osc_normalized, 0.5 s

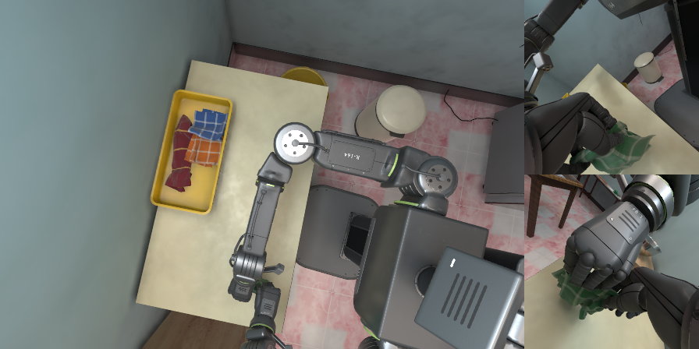R 392 183 126, 0 1 -100, -1 100 1, 0, tips 15 40 105, 17 52 105, 4 43 107, -10 40 102, -23 42 91. L 317 186 126, 0 -1 -100, -1 100 -1, 0, tips 13 -26 103, 18 -39 104, 3 -37 105, -11 -38 103, -23 -40 92. Base. Camera 417 -69 995, 2 -7 -100, -96 -27 0

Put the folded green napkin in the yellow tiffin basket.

[0.004, -0.001, 0.028, 0.000, 0.000, 0.000, 1.00, 0.000, 0.000, 0.000, 0.000, 0.000, 0.000, 0.000, 0.000, 0.000, 0.000, 0.000, 0.000, 0.000, 0.000, 0.000, 0.004, -0.001, 0.025, 0.000, 0.000, 0.000, 1.00, 0.000, 0.000, 0.000, 0.000, 0.000, 0.000, 0.000, 0.000, 0.000, 0.000, 0.000, 0.000, 0.000, 0.000, 0.000, 0.000, 0.000, 0.000]
